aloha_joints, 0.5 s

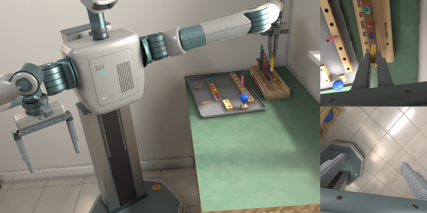R joints 101 69 -77 132 -70 105 -114, 413 -343 288, 0 0 -100, 0 -100 0, 128. L joints 107 45 85 79 77 86 24, 185 862 213, 0 0 -100, 54 84 0, 12. Torso joints 671. Base. Camera 1252 -414 833, -78 42 -48, 52 84 -12
[1.861, 0.778, 1.482, 1.375, 1.348, 1.500, 0.418, 0.09, 1.771, 1.196, -1.337, 2.298, -1.230, 1.830, -1.986, 1.00, 0.671, 0.000, 0.000, 0.000]

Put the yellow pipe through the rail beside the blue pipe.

[1.835, 0.781, 1.525, 1.388, 1.362, 1.469, 0.410, 0.00, 1.771, 1.196, -1.337, 2.298, -1.230, 1.830, -1.986, 1.00, 0.671, 0.000, 0.000, 0.000]
